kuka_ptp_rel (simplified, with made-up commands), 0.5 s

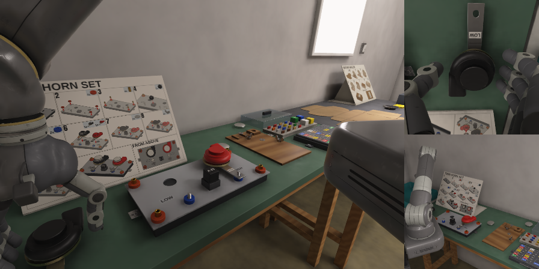R joints -61 50 25 89 -40 54 -33, 180 599 46, -1 0 -100, -43 90 0, 98, tips 0 -61 176, 30 59 178, 0 60 179, -30 59 178. Torso joints 759. Camera -110 383 327, 93 -10 -36, -11 -99 0

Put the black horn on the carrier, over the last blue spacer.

GRIP(62.8)
SET_thumb({thumb_x 0.0, thumb_y 18.2, thumb_z 0.1})
SET_index({index_x 0.0, index_y -15.2, index_z 0.0})
SET_middle({middle_x 0.0, middle_y -9.0, middle_z -1.0})
SET_ring({ring_x 0.0, ring_y -14.4, ring_z 0.0})
